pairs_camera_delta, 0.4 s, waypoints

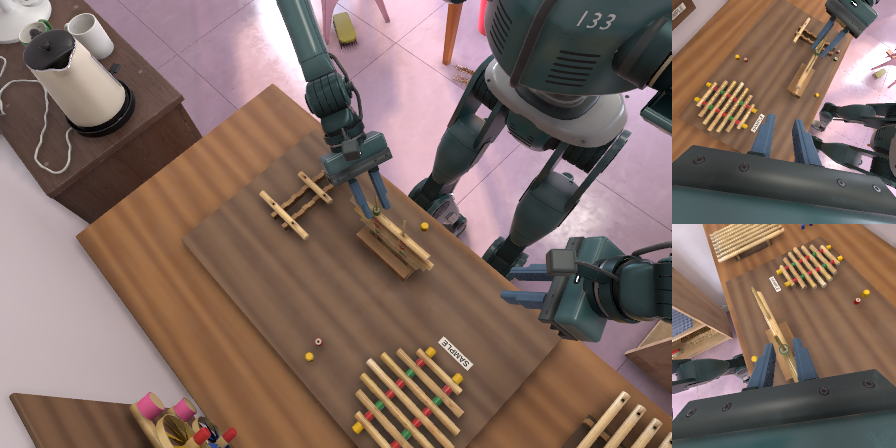R 70 -31 811, 39 84 37, -88 46 -11, 25. L 239 81 604, -42 10 90, 48 -82 31, 25. Base. Camera 1721, -10 -41 -91

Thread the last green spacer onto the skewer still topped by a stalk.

R: position x=-4 y=-14 z=-5 rotation rx=+0.6 ry=+0.3 rz=+0.9 | L: position x=+0 y=+0 z=+0 | base forward=+0 left=+0 turn_left=+0.0
